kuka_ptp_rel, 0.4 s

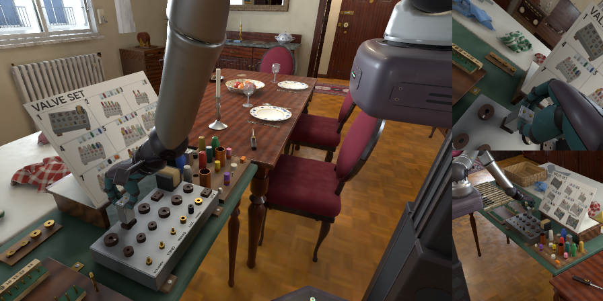R joints -46 86 -28 85 15 -22 37, 596 195 141, 13 2 -99, 99 -1 13, 22, tips 15 29 124, 23 66 126, 6 66 125, -10 43 56, -22 42 51. Torso joints 962. Base. Camera 183 541 558, 34 -81 -49, -92 -40 2

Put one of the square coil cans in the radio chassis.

PTP_REL {A1 -0.11, A2 0.41, A3 -0.02, A4 -0.32, A5 0.31, A6 0.00, A7 -0.03}
GRIP(6.5)
